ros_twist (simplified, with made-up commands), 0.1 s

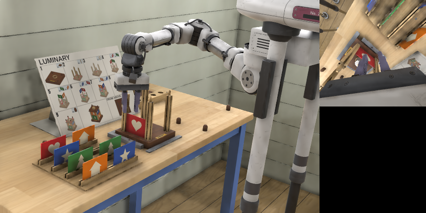R 551 295 981, 0 0 -100, 45 89 0, 30. Base. Camera -516 1288 1509, 64 -69 -33, -71 -70 7

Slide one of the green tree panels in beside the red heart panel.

twist: {linear: {x: -0.004, y: 0.106, z: -0.022}, angular: {x: -0.02, y: 0.01, z: -0.76}}
gripper: {position: 0.030}
cmd_vel: {linear: {x: 0.000, y: 0.000}, angular: {z: 0.00}}
